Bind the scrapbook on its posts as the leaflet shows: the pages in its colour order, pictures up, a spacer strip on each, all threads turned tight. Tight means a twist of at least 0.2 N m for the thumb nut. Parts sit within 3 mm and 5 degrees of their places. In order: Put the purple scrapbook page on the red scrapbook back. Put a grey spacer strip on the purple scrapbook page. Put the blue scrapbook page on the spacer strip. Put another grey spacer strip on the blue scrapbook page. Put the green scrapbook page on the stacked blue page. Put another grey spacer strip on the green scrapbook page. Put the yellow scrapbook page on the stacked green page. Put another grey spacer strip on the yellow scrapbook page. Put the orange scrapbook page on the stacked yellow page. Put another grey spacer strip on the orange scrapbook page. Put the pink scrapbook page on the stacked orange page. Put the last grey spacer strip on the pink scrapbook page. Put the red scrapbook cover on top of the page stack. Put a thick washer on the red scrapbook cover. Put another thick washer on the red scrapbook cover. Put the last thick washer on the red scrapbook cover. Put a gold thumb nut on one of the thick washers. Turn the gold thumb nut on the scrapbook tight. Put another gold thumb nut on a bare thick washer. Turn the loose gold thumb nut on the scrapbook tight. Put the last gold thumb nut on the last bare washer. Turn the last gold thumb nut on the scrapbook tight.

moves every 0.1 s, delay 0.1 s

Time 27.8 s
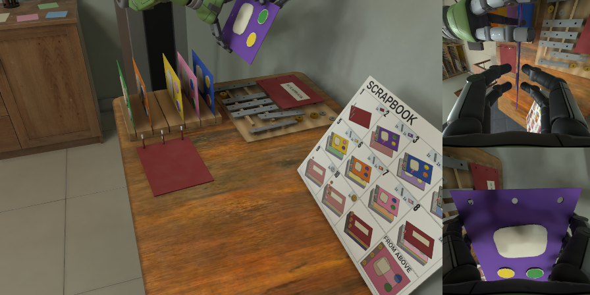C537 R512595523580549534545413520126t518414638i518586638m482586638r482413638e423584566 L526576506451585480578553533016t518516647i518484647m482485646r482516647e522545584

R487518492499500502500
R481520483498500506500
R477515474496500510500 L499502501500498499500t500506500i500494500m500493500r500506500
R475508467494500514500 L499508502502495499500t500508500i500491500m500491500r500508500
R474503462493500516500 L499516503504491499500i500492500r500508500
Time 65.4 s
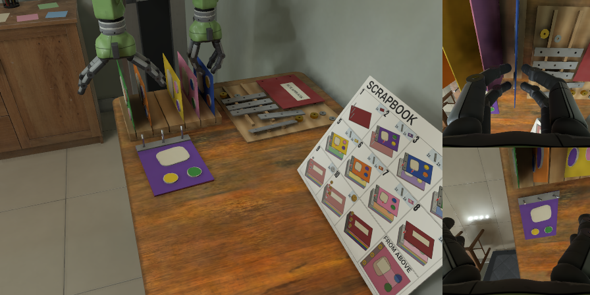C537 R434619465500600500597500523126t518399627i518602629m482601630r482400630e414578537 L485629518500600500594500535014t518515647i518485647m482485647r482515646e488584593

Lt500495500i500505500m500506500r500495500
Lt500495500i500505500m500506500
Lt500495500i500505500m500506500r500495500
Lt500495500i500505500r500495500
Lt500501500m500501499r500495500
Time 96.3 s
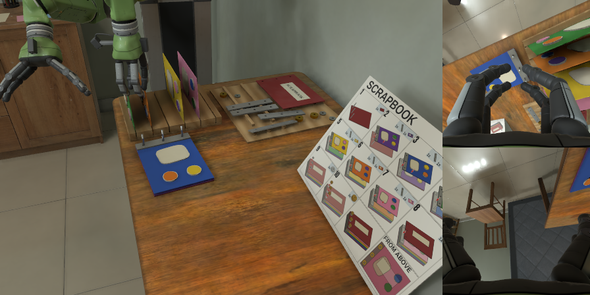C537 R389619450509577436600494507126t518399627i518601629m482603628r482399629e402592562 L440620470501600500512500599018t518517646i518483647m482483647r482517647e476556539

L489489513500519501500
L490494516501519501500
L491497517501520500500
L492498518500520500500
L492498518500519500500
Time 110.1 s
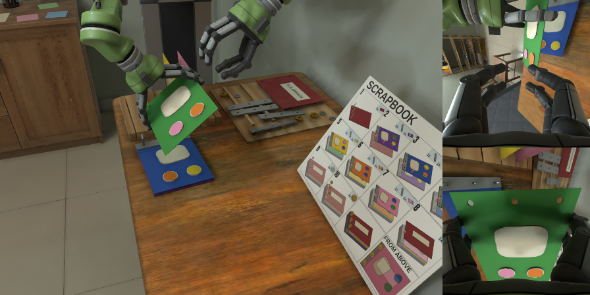C537 R467627459551583522577445532126t518414638i518586638m482586638r482413638e420571521 L495590435434571473565571528038t518527646i518474647m482473647r482526647e520557530

R494526504494500514500 L519509470504491497500
R494525505494500514500 L520512485505488496500e506478488
R494525506494500514500 L519513505505486496500e502506508
R494527507493500515500 L519518523507485496500e500530524
R494529507493500515500 L518519535508485496500
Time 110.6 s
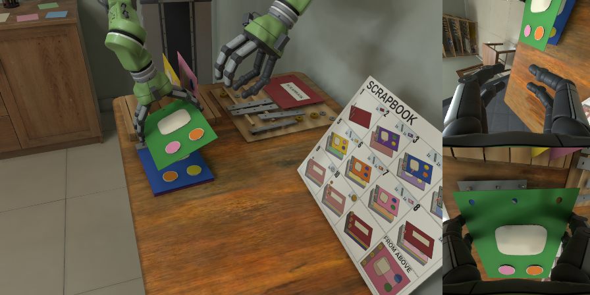C537 R463642460528595512588470536126t518414638i518586639m482585638r482414638e424577527 L505596427443576469561564546040t518528646i518472647m482472647r482528647e524545521

R494529506493500515500 L516518539508485496500
R494526504494500514500 L514517537507486497500
R495522503495500512500 L511515532506488498500
R496516503496500509500 L508511524505492498500
R497510502496500506500 L505507515504495498500
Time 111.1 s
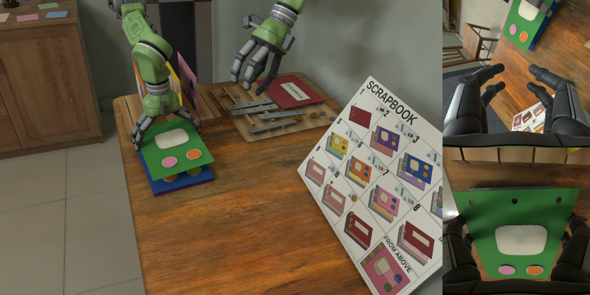C537 R460656462503600503592496539126t518414638i518586639m482585638r482414638e429582532 L513605445456583466551555567040t518528646i518472647m482472647r482528647e521562539

L502503508
R500500501
L499499501
hold
hold
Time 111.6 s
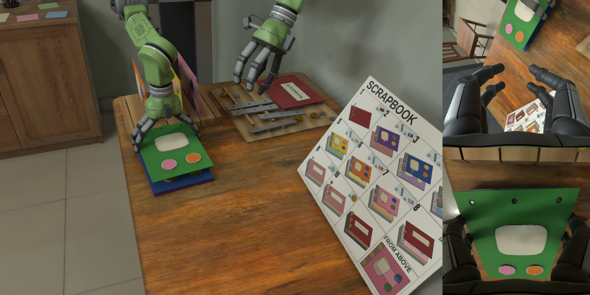C537 R459658462500600500592500539126t518414638i518586639m482585638r482414638e430583533 L515607447458584467549552570040t518528646i518472647m482472647r482528647e521564542

hold
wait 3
R499499501500501501500
hold
R500501501499500501500
R500502501
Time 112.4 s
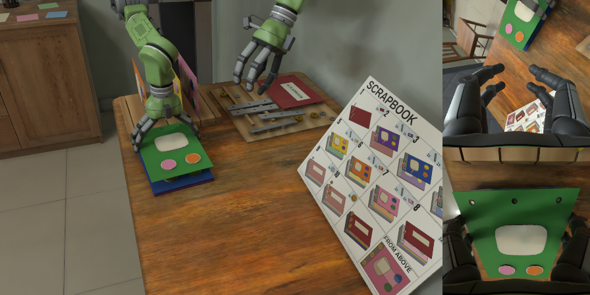C537 R459658462499600500593501538126t518414638i518586639m482585638r482414638e430583533 L515607447458584467549552570040t518528646i518472647m482472647r482528647e521564542

R500502502
R499502502m500463510r500542511
R499504501
R499505501
R499508501
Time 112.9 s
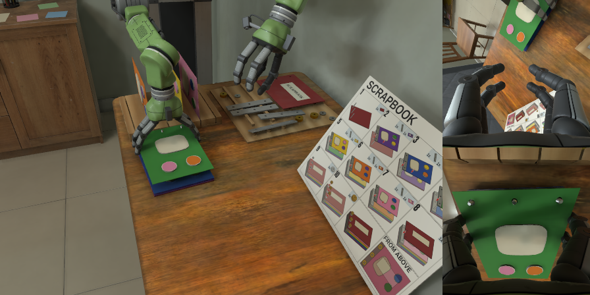C537 R459661462498600499592502538126t518414638i518586639m482585638r482414638e430584533 L515607447458584467549552570040t518528646i518472647m482472647r482528647e521564542

R499511502
R500512501
R500511501
R499508501
R499504501
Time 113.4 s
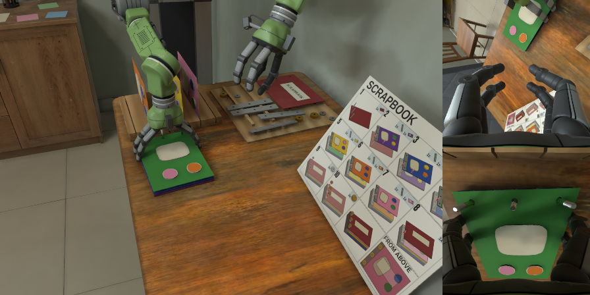C537 R459667462498600500592502538126t518414638i518586639m482585638r482414638e431584532 L515607447458584467549552570040t518528646i518472647m482472647r482528647e521564542

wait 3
Rt500513505i500482507m500482507r500520508
Rt500501500i500500501m500500501r500500501
Rt500499499i500501499m500501499r500499499
Rt500498499i500501499m500501499r500499499
Rt500498499i500501499m500501499r500499499
Rt500498498i500502499m500502499r500498499
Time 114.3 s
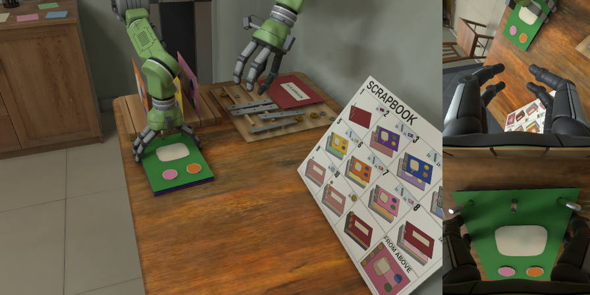C537 R459668462498600499592502538126t518412636i518588637m482588637r482411637e431584531 L515607447458584467549552570040t518528646i518472647m482472647r482528647e521564542

Rt500490492i500511494m500512494r500490494
Ri500511494m500512493r500489493
Rm500508495r500492495
hold
R499494501 L501501506501498500500
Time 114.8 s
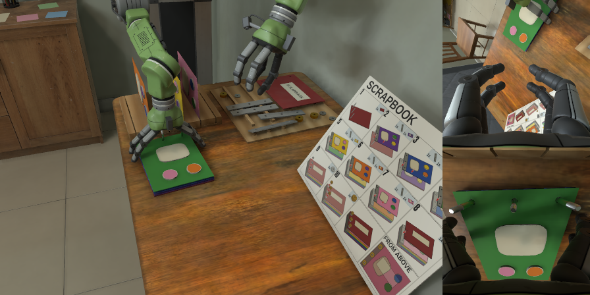C537 R459668462498600499592502538126t518402629i518599631m482600630r482401631e431584531 L515607447458584467549552570040t518528646i518472647m482472647r482528647e521564542

R499483501 L503506514502495499500
R499470502t500498499i500502498m500503498r500497498 L505511524504492498500
R496459502 L507516532506489497500
R486455502498500500500 L510519538508486496500
R471458502496500500500 L511522541509485496500
